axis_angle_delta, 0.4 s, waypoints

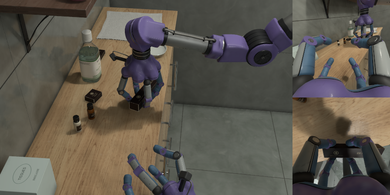R 690 -336 61, 2 -1 -100, -98 -19 -1, 53, tips 0 -37 178, 35 -1 178, -1 35 178, -35 1 178. L 733 34 130, 41 -91 5, -75 -31 58, 90, tips 0 55 179, 55 0 179, 0 -54 179, -54 0 179. Camera 815 658 873, -11 -77 -63, -99 15 0

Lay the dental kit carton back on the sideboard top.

right position: -0.1 -0.2 -3.4; rotation: -0.39 0.51 0.76 1.4; gripper: 3.7; thumb: 0.0 0.4 -0.1; index: -0.7 0.6 -0.3; middle: 0.6 -0.6 -0.2; ring: 0.6 -0.6 -0.2
left position: 0.0 0.0 0.0; gripper: 9.0; thumb: 0.0 0.0 0.0; index: 0.0 0.0 0.0; middle: 0.0 0.0 0.0; ring: -0.1 0.0 0.0
